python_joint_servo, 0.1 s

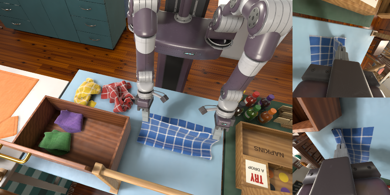R joints -19 35 32 106 1 -18 109, 451 -52 912, 40 14 -91, -92 3 -40, 2. L joints 12 36 29 112 -2 -22 80, 450 268 912, 42 8 -90, 91 -1 42, 2. Torso joints 797. Base. Camera 810 39 1657, -53 -14 -84, -27 96 1
right.servo_j([-0.338, 0.612, 0.560, 1.849, 0.010, -0.316, 1.901])
right.gripper.move(0.002)
left.servo_j([0.207, 0.626, 0.512, 1.948, -0.030, -0.386, 1.397])
left.gripper.move(0.002)
torso.move(0.797)
base.move(0.000, 0.000, 0.000)

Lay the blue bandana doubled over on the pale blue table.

right.servo_j([-0.365, 0.633, 0.621, 1.869, 0.063, -0.454, 1.874])
right.gripper.move(0.005)
left.servo_j([0.220, 0.649, 0.580, 1.969, -0.036, -0.540, 1.389])
left.gripper.move(0.000)
